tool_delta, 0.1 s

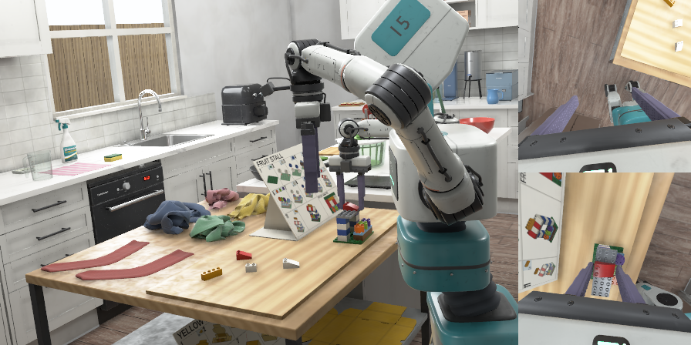R 263 542 1962, 0 100 0, 88 0 -47, 54. L 91 286 1268, 0 100 0, 12 0 99, 128. Base. Camera 657, -2 20 98, 100 8 0

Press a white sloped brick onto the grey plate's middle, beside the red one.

R499499479 L500500500 B500500500
